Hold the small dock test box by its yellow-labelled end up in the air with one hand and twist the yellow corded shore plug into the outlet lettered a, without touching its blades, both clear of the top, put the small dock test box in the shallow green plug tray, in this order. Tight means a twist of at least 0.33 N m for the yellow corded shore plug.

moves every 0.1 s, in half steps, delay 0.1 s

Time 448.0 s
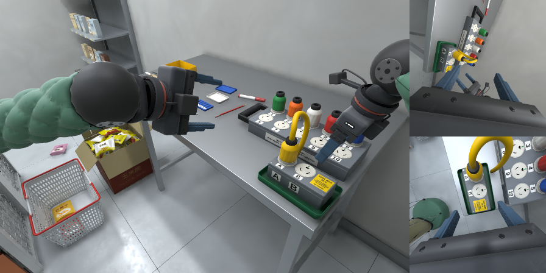C537 R569588350482596521576500565088e614577225 L503554351568543560521411541078e346568331

hold
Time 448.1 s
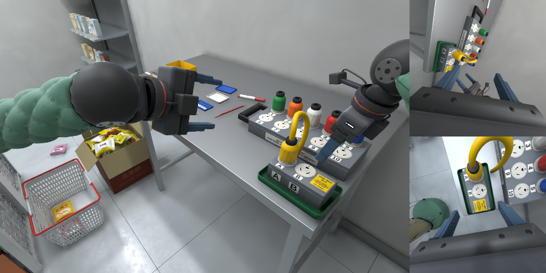C537 R569588350482596521576500565088e614577225 L503554351568543560521411541078e346568331

done
